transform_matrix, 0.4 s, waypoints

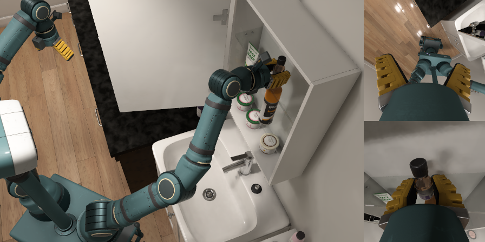R 559 -580 1558, 78 -58 -25, -60 -80 0, 28. L 436 180 1435, 0 0 -100, 0 -100 0, 87. Camera -192 -642 2330, 50 26 -82, 43 -90 -2
right matrix: 0.198 -0.595 0.779 0.559 -0.148 -0.804 -0.576 -0.580 0.969 -0.001 -0.247 1.558; gripper: 0.028
left matrix: 1.000 0.000 0.001 0.436 0.000 -1.000 0.000 0.180 0.001 0.000 -1.000 1.435; gripper: 0.087

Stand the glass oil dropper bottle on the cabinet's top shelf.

right matrix: 0.195 -0.596 0.779 0.571 -0.146 -0.803 -0.577 -0.589 0.970 -0.001 -0.244 1.548; gripper: 0.054
left matrix: 1.000 0.000 0.001 0.435 0.000 -1.000 0.000 0.180 0.001 0.000 -1.000 1.435
